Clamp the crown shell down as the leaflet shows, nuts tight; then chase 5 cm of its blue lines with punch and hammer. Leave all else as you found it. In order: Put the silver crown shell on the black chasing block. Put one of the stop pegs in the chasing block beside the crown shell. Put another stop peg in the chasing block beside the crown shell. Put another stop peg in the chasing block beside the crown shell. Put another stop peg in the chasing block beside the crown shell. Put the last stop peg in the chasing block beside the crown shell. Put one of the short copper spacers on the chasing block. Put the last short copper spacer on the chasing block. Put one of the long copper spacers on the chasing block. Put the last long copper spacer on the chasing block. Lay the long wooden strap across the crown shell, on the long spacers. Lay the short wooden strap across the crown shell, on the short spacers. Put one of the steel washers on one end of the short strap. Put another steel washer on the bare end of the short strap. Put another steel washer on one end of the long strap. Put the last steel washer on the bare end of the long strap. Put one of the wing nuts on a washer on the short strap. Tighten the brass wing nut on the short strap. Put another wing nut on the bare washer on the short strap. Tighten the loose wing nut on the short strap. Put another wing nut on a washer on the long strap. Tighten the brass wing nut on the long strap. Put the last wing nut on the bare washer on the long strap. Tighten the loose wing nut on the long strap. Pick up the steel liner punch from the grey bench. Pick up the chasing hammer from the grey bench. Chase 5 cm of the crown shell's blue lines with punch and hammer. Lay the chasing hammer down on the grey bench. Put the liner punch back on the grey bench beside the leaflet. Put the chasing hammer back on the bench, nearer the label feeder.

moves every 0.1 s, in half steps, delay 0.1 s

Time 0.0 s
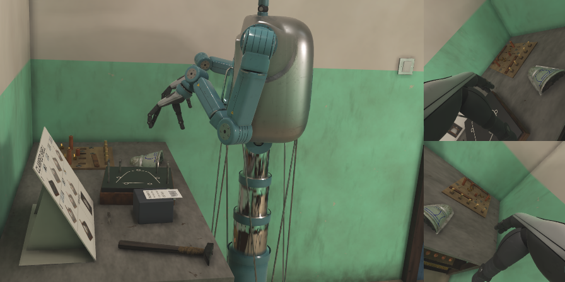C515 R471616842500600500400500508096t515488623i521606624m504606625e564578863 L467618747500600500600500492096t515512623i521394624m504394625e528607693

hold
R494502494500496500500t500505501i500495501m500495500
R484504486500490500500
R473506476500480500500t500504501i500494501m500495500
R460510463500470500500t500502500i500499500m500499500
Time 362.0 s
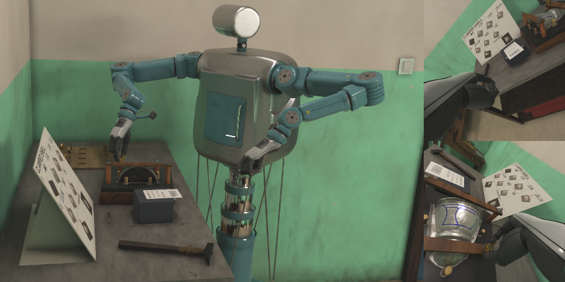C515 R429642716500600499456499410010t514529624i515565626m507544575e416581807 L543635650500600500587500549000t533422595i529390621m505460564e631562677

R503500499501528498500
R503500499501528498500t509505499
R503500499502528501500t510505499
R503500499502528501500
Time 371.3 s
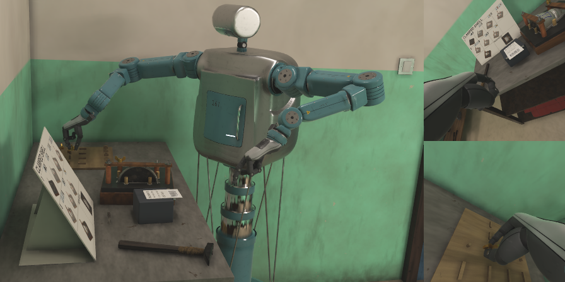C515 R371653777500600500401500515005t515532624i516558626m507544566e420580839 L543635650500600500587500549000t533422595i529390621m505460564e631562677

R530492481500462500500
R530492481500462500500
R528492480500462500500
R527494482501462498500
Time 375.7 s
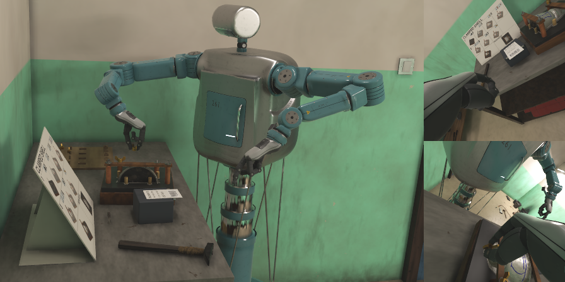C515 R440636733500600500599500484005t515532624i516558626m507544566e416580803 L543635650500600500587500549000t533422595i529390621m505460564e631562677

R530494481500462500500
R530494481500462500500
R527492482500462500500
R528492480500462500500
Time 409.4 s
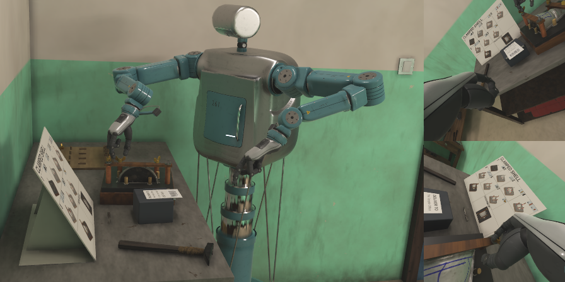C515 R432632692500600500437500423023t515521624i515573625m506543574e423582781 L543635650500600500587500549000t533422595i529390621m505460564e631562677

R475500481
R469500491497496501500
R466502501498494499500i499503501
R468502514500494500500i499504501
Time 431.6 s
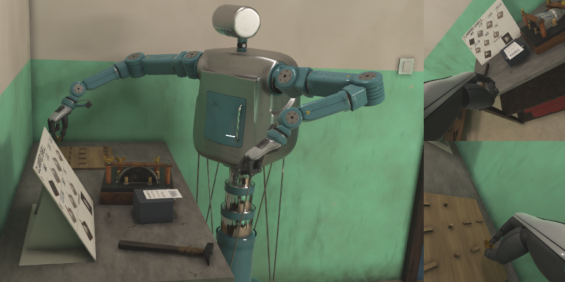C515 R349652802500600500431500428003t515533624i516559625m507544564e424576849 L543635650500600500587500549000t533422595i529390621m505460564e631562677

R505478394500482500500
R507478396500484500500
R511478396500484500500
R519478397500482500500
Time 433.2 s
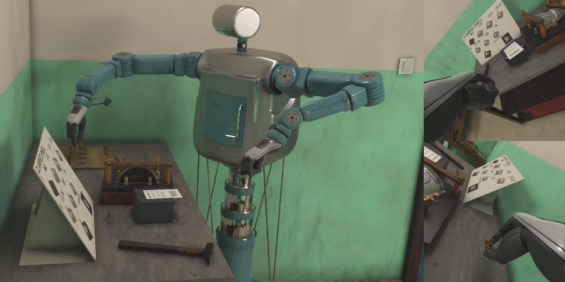C515 R389635729500600500470500405004t516533624i516559625m507545563e415572820 L543635650500600500587500549000t533422595i529390621m505460564e631562677

R600488457500490500500
R597488458500490500500
R597486458500490500500
R597486458501490498500e500494458
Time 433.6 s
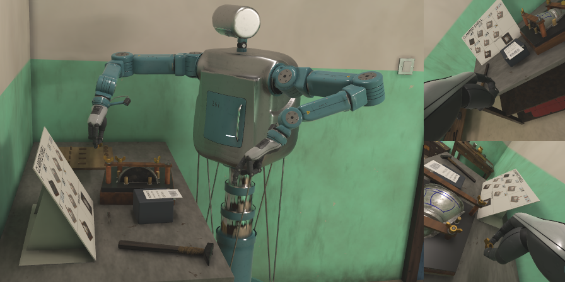C515 R410632720500600500477500403004t516533624i516559625m507545563e414572815 L543635650500600500587500549000t533422595i529390621m505460564e631562677

R597488458501488498500e501488448
R597488458500488500500
R599488458500490500500
R599486458500490500500
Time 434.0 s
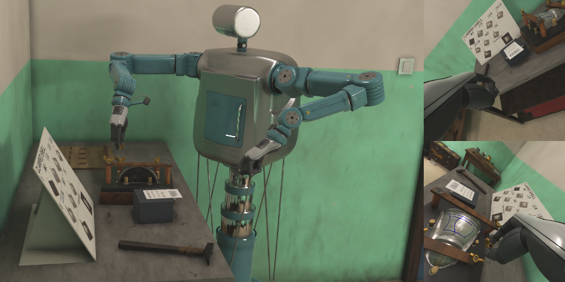C515 R431629711500600500485500401004t516533624i516559625m507545563e415571804 L543635650500600500587500549000t533422595i529390621m505460564e631562677

R597486458500490500500
R597486458498490499500
R597488458499490497500e524494426
R597490460500490500500
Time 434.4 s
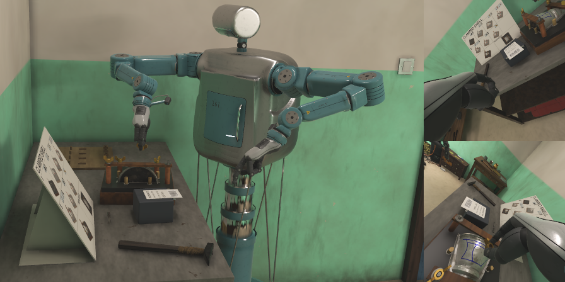C515 R452626702500600500492500400004t516533624i516559625m507545563e418571790 L543635650500600500587500549000t533422595i529390621m505460564e631562677

R592492460500490500500t501510497
R573504468500492500500
R543520481
R520526492
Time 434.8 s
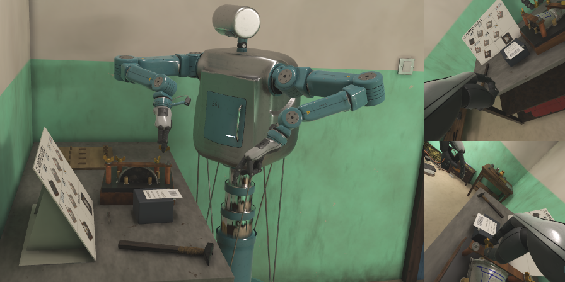C515 R469625694500600500498500400004t516533624i516559625m507545563e424571775 L543635650500600500587500549000t533422595i529390621m505460564e631562677

hold
hold
hold
R499502502
R497508501
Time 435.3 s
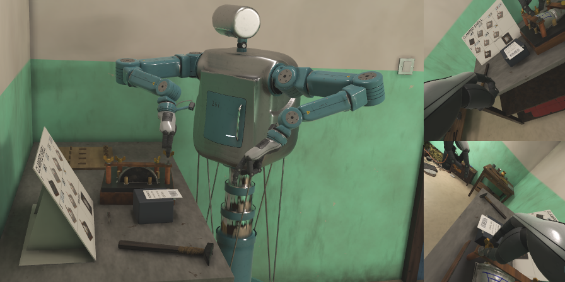C515 R473629693500600500499500400004t516533624i516559625m507545563e425573773 L543635650500600500587500549000t533422595i529390621m505460564e631562677

R498512499
R500512500
R502510501
R499508502
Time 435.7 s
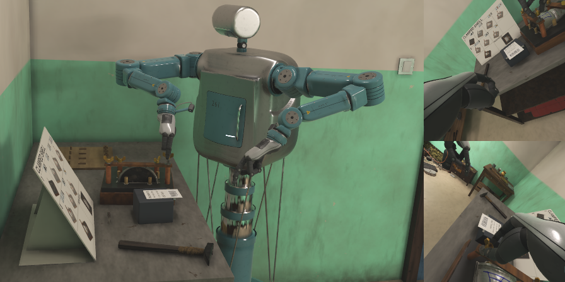C515 R473630693500600500499500400004t516533624i516559625m507545563e426574773 L543635650500600500587500549000t533422595i529390621m505460564e631562677

R500506500
R500506500
R500504500
R500504500
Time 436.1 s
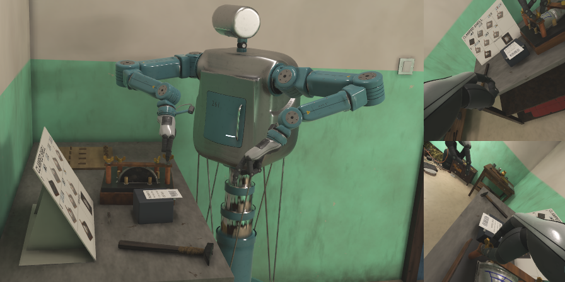C515 R473632693500600500499500400004t516533624i516559625m507545563e426575773 L543635650500600500587500549000t533422595i529390621m505460564e631562677

R500504500
R500506500t500511497
R500508500
R500508500
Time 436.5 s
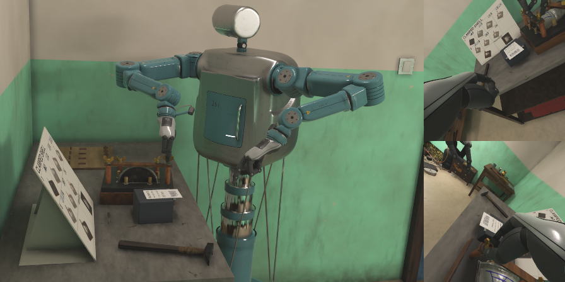C515 R473633693500600500499500400004t516533624i516559625m507545563e426576773 L543635650500600500587500549000t533422595i529390621m505460564e631562677

hold
hold
R500500500
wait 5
R498502499t501506498i501495498
Rt500501500i500499500
Rt500499500i500501500
Rt500499500i500502500
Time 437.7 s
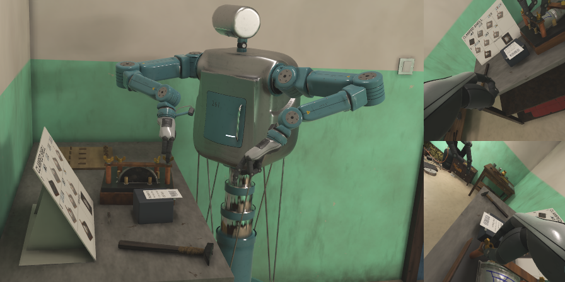C515 R473634693500600500499500400006t515531625i516560626m507545563e426576773 L543635650500600500587500549000t533422595i529390621m505460564e631562677

Rt500498500i500502500
Rt500498500i499503500
Rt500492500i499508500m500500502
Rt500490500i500511500m500499507
Ri500509500m500499505
Rt500496500m500497505
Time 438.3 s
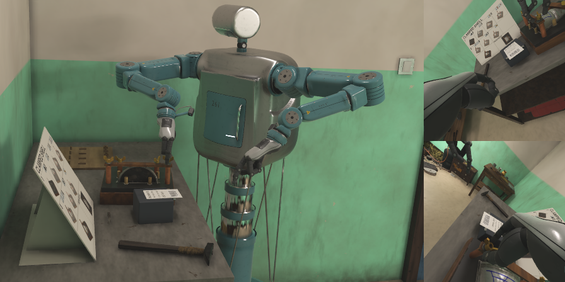C515 R473634693500600500499500400017t515524625i515568626m507544565e426576773 L543635650500600500587500549000t533422595i529390621m505460564e631562677

Rm499500506
hold
Rm500501503
hold
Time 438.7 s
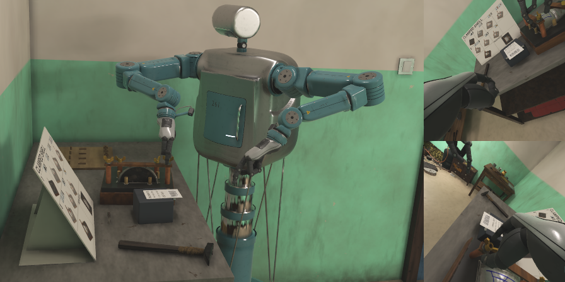C515 R473634693500600500499500400023t515520625i515573626m506543573e426576773 L543635650500600500587500549000t533422595i529390621m505460564e631562677

R501492503m500500501
R502478505
R501472515
R501480534
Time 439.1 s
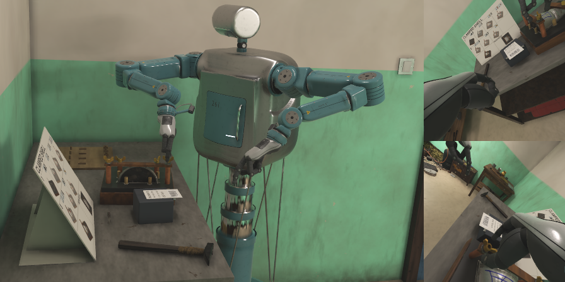C515 R473631694500600500499500400023t515520625i515573626m506543574e425575773 L543635650500600500587500549000t533422595i529390621m505460564e631562677

R501494547
R501504547
R500512536
R500516519
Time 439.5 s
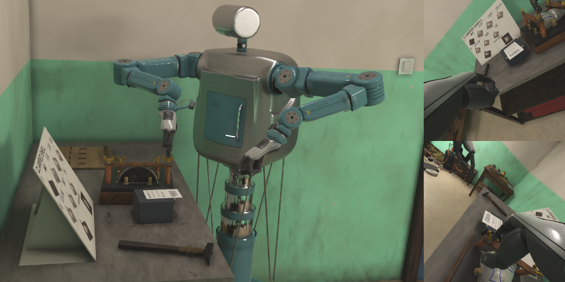C515 R473630703500600500499500400023t515520625i515573626m506543574e422574779 L543635650500600500587500549000t533422595i529390621m505460564e631562677

R500514506
R501508503
hold
hold
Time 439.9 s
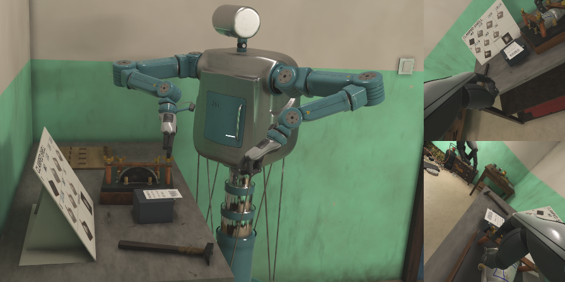C515 R473632705500600500499500400023t515520625i515573626m506543574e421576781 L543635650500600500587500549000t533422595i529390621m505460564e631562677

hold
R512500491500496500500
R522498485500494500500
R524498479500494500500
R516500474500494500500
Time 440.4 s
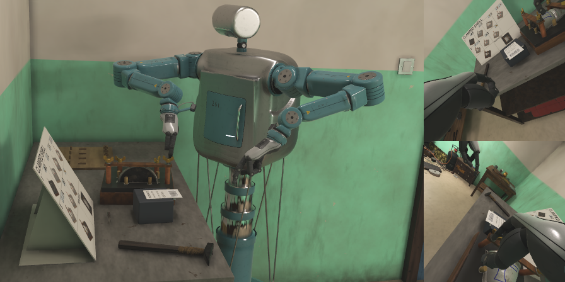C515 R475632704500600500501500400023t515520625i515573626m506543574e423576779 L543635650500600500587500549000t533422595i529390621m505460564e631562677

R504500470501494498500e509492480
R494500468500494500500
R482500473500494500500i500503500
R474500478500494500500i499504500
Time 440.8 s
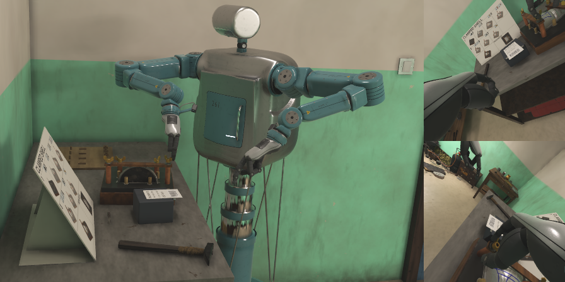C515 R477632697500600500506500400022t515520625i516570625m506543574e425575774 L543635650500600500587500549000t533422595i529390621m505460564e631562677

R467500491500494500500
R466500501498494499500i499504500
R468500512498494499500
R475502523500494500500
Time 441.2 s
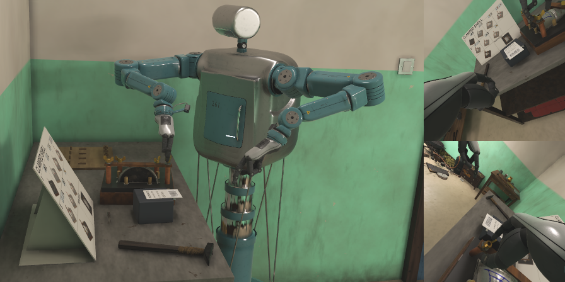C515 R472632695500600500510500401023t515520625i515573625m506544574e423575776 L543635650500600500587500549000t533422595i529390621m505460564e631562677

R486502529500494500500i499498500
R495502532502494501500i500496500
R508502530502494501500i500494500
R519500526500494500500i501493500
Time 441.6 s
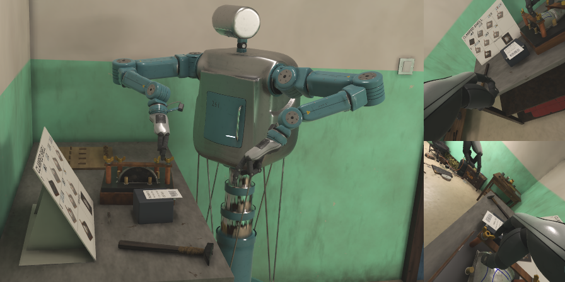C515 R468632700500600500515500401026t515520625i514578625m506544574e421575783 L543635650500600500587500549000t533422595i529390621m505460564e631562677

R526500517500494500500i501493500
R532500507501494498500i501493500e503494491
R534502495501492498500
R532502486500492500500i502494500
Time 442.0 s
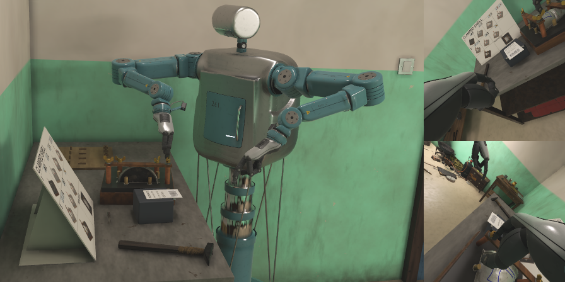C515 R471632703500600500519500402024t515520625i514574626m506543574e420574783 L543635650500600500587500549000t533422595i529390621m505460564e631562677

R525502477500492500500
R513500469500492500500i501500500
R499500466500492500500i500504500
R488500468500494500500i500506500
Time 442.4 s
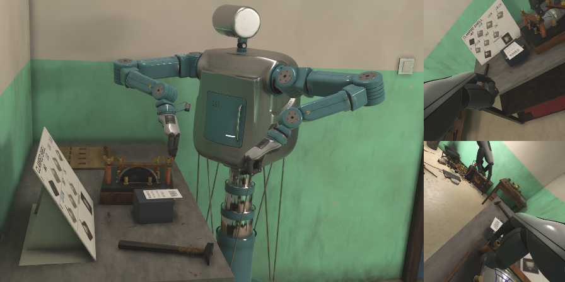C515 R476632699500600500524500403019t515520625i516566625m506543574e423574778 L544635650500600500587500549000t533422595i529390621m505460564e631562677

R476500477500494500500i500508500
R469500485500494500500i499507500
R465500496500494500500i499506501
R466500507500494500500i498505501
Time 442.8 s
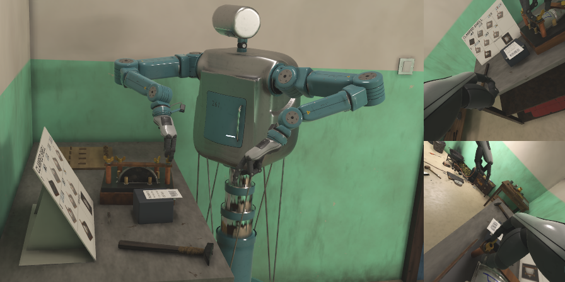C515 R472632694500600500529500404022t515520625i516571625m506544574e423574776 L544635650500600500587500549000t533422595i529390621m505460564e631562677

R472500520500494500500
R480500527500494500500i499499500
R491500531500494500500i500496499
R504500531500494500500i500495499
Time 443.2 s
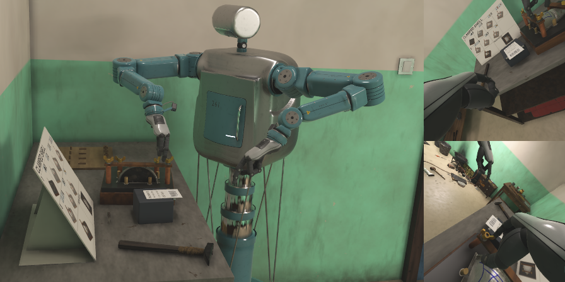C515 R467632697500600500534500406026t515520625i515579626m506544574e421574782 L543635650500600500587500549000t533422595i529390621m505460564e631562677

R516500527500494500500i500494499
R525500519500494500500i501493499
R531500509500494500500
R534500499502492501500i502494500e507494481
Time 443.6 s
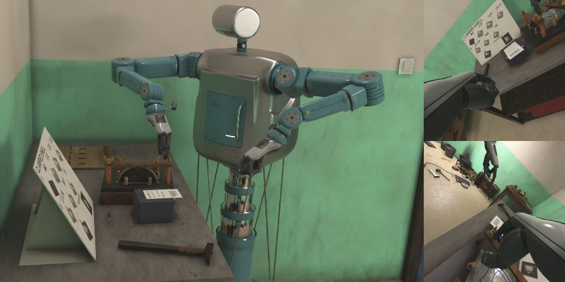C515 R468632703500600500537500407024t515520625i514576625m506543574e419574785 L543635650500600500587500549000t533422595i529390621m505460564e631562677

R534500488503492499500e512494472
R530502481501492498500i502496500e512496472
R518502472500492500500e515504469
R504502465500492500500i500503501e514504471
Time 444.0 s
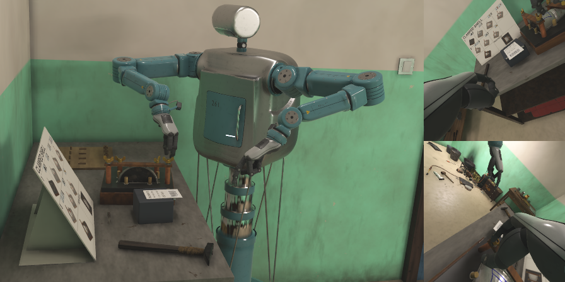C515 R473632701500600500541500409020t515520625i515568624m506543574e421573781 L543635650500600500587500549000t533422595i529390621m505460564e631562677

R490502467500494500500i499505501e508500482
R479502474500494500500i499507501
R470500483500494500500i499506501
R467500493500494500500i499506501
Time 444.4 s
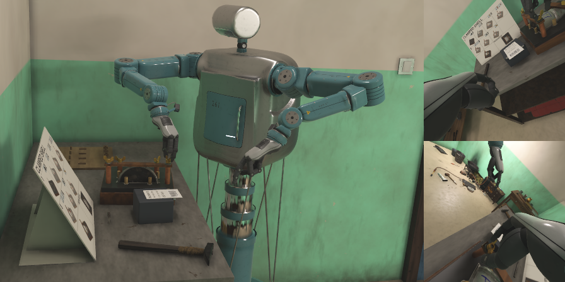C515 R473632695500600501546500411021t515520625i516569625m506544574e424573776 L544635650500600500587500549000t533422595i529390621m505460564e631562677

R466500505500494500500
R469500515500494500500i499501500
R477500524500494500500
R489500530500494500500i499497499
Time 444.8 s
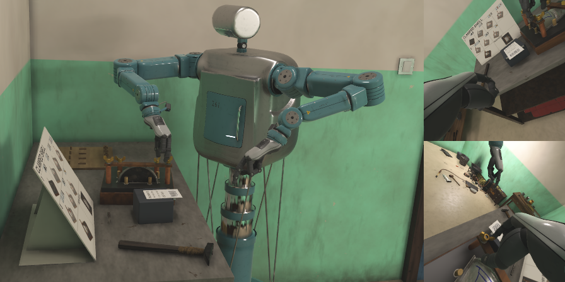C515 R467632695500600501550500413025t515520625i515577626m506544574e422574779 L543635650500600500587500549000t533422595i529390621m505460564e631562677

R501502532500494500500i500495499
R511502529500494500500i500494499
R522500521500494500500i501493500
R530500512500494500500i501493500
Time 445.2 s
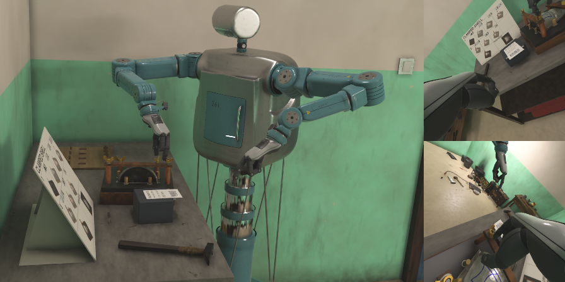C515 R466632701500600500554500416025t515520625i514577625m506544574e420574784 L543635650500600500587500549000t533422595i529390621m505460564e631562677

R533500503502494501500
R536502494503492499500i502495499
R531502483501492498500e515500469
R522502474501492498500i501501500e516498467
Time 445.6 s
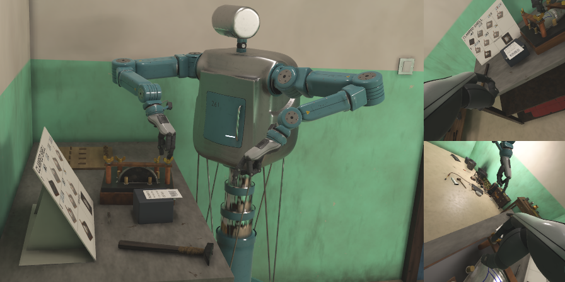C515 R471632702500600500557500418021t515520625i515568625m506543574e421574782 L543635650500600500587500549000t533422595i529390621m505460564e631562677

R506502466500492500500i500504501
R493502466500492500500i500506501
R483500471500494500500i499507501
R474500478500494500500i499507501
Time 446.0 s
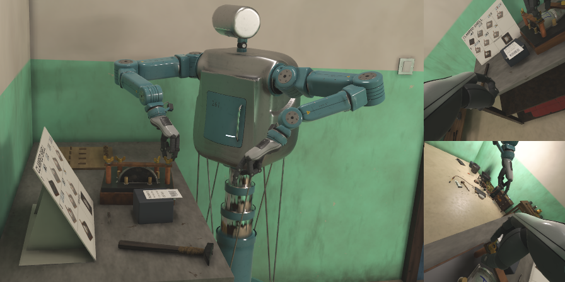C515 R473633696500600501562500421020t515520625i516568625m506544574e424575776 L543635650500600500587500549000t533422595i529390621m505460564e631562677

R468498489500494500500
R466500501499494502500i499503500
R470500513499496502500i499500500
R476500521500496500500i499498500
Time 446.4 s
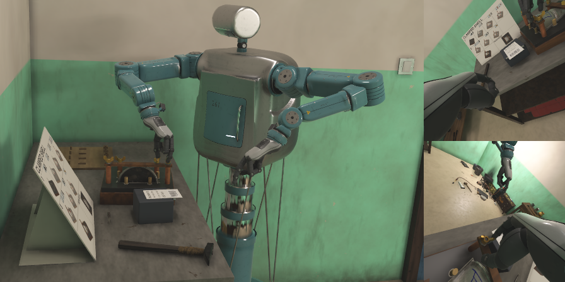C515 R468633693500600501566500425025t515520625i516577626m506544574e424576776 L543635650500600500587500549000t533422595i529390621m505460564e631562677

R486502529500494500500i499496500
R496502530500494500500i500494500
R509500529500494500500i500493499
R521500524500492500500i501493499
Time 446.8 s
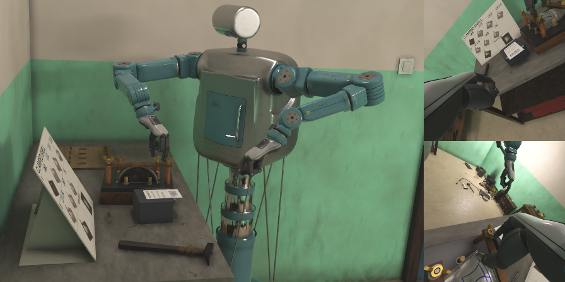C515 R464633698500600500568500427026t515520625i514578626m506544574e422577781 L543635650500600500587500549000t533422595i529390621m505460564e631562677

R528502516501492498500i501493499
R532502507503494499500i502493499
R535502495502492501500e510494478
R532500486500492500500
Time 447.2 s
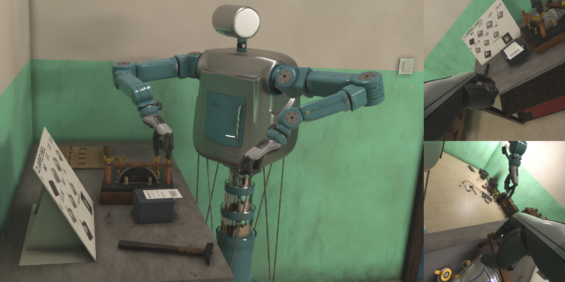C515 R468633701500600500571500430022t515520625i514571625m506543574e421577782 L543635650500600500587500549000t533422595i529390621m505460564e631562677

R522500474500492500500i501502501
R511502468501492498500i500505502
R499502466500494500500i499507502
R490500469500494500500i499509502
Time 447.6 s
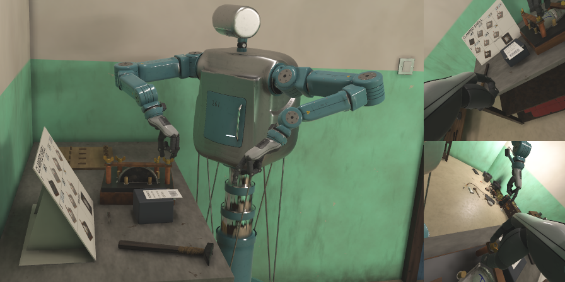C515 R473633697500600501575500434019t515520625i517565624m506543574e424577776 L543635650500600500587500549000t533422595i529390621m505460564e631562677

R486498478i498510501
R491500484i497512501
R501502485i497512501
R510502484i497512501
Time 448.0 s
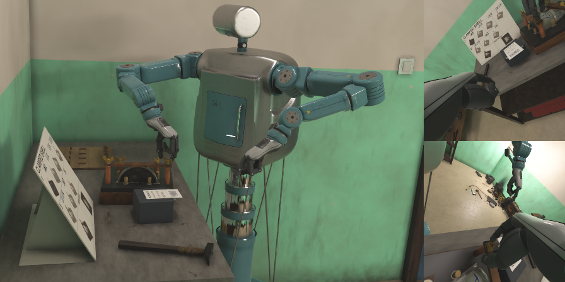C515 R472633695501600502578500437020t515520625i518567625m506544574e426578773 L544635651500600500587500549000t533422595i529390621m505460564e631562677

R509502486i496512501
Ri496509500
R503500499i499498500
Ri501494500
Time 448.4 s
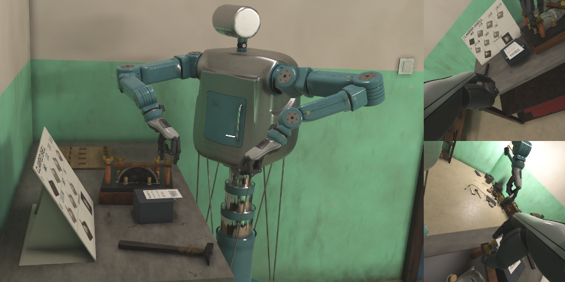C515 R473633693500600501577500436027t515520625i514580626m506544574e427579772 L543635650500600500587500549000t533422595i529390621m505460564e631562677

Ri502493500
R501500498500494500500t500506500i501494500
R500500500500480500500t500505500i500492500
R500500500500470500500t500500499i500492499
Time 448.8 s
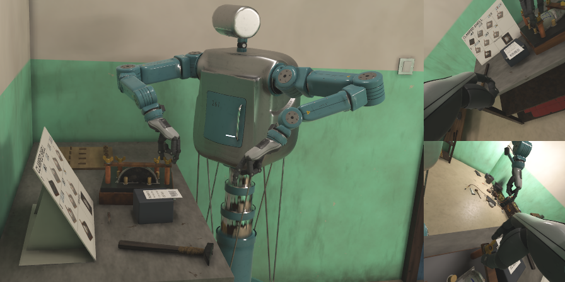C515 R473633693500600501578500437023t515521625i515573626m506543574e427579772 L543635650500600500587500549000t533422595i529390621m505460564e631562677

R501500498500468500500t500502499i500496499
R501500498500468500500t500507498i501493498m500500499
R499502497498468499500t499511498i501493498m500500497
R499500497498468499500t499512498i501493498e517498476
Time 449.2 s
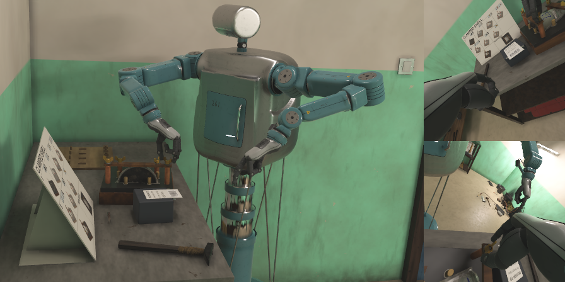C515 R473633693500600501589500454021t516521624i515569626m506543574e430581768 L543635650500600500587500549000t533422595i529390621m505460564e631562677

R501500496500468500500i501494499m500500497
R504500495500468500500t499510498i500494499m500500497
R505500498500468500500m500500497
R502500501499468502500t501506499i500495499m500500497
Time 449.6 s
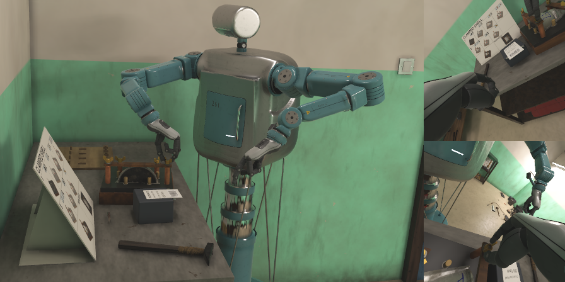C515 R473634692501600500598499479007t515530623i516561624m506543570e434581763 L543635650500600500587500549000t533422595i529390621m505460564e631562677

R500500500499468502500t501506499m500500497
R500500500500484500500t501506499m500500497
R500500500502512501500t500503500i500499500m500500497
R500502500502532501500t500502500m500501498
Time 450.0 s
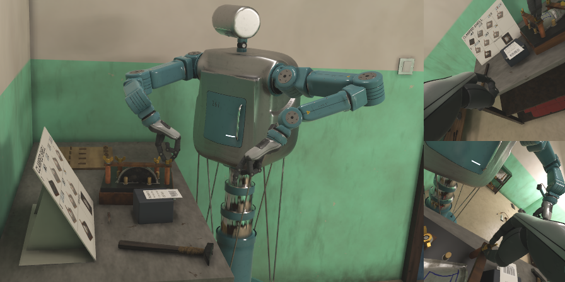C515 R473633692500600500600500498004t515532623i516558623m506544566e438581759 L543635650500600500587500549000t533422595i529390621m505460564e631562677

R500502500500538500500t500500501i500501501m500501500
R500502500500540500500m500500502e470494532
R500502500500540500500t502501500m500500503
R500502500500540500500t502503500i499499500
